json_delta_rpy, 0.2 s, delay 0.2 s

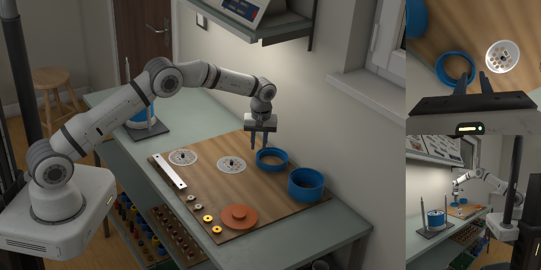R 588 467 84, 0 1 -100, -99 -17 0, 28. Base. Camera 764 -1030 1099, -20 81 -54, 97 25 0

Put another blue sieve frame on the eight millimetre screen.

{"arm": {"position": {"x": -0.6, "y": -0.2, "z": -13.4}}}
